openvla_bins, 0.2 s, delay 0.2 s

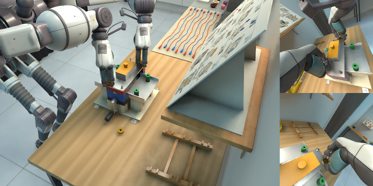R -133 -56 985, 0 73 68, 7 68 -73, 12, tips 14 42 152, 35 77 155, 8 73 153. L 3 -151 1084, -2 73 69, -9 -68 72, 0, tips 34 -59 148, 33 -69 153, 8 -77 154. Base. Camera 1607, 1 -73 -68

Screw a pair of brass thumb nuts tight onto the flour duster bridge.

128 128 128 128 127 127 29 124 122 129 129 132 129 128 130 128 128 123 124 128 127 126 68 126 144 130 129 117 129 129 118 130 128 128 128
